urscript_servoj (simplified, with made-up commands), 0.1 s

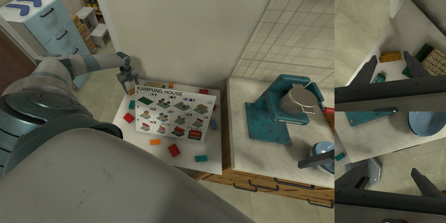R joints 122 64 -136 130 89 -69 61, 443 -359 311, 0 0 -100, 0 -100 0, 128. L joints 37 64 -61 72 76 -65 75, 514 620 34, -1 0 -100, 94 -34 0, 79. Torso joints 830. Base. Head 34 58. Camera 112 39 800, 43 30 -85, 56 -83 0
right: servoj([2.1284, 1.1250, -2.3788, 2.2756, 1.5565, -1.1976, 1.0615])
right: rq_move(0)
left: servoj([0.6456, 1.1222, -1.0596, 1.2480, 1.3266, -1.1337, 1.3077])
left: rq_move(97)
set_torso([0.830])
set_base([0.000, 0.000, 0.0000])
set_head([0.5949, 1.0153])

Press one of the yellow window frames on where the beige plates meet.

left: servoj([0.6430, 1.1177, -1.0601, 1.2418, 1.3237, -1.1280, 1.3070])
set_base([0.000, 0.000, 0.0004])
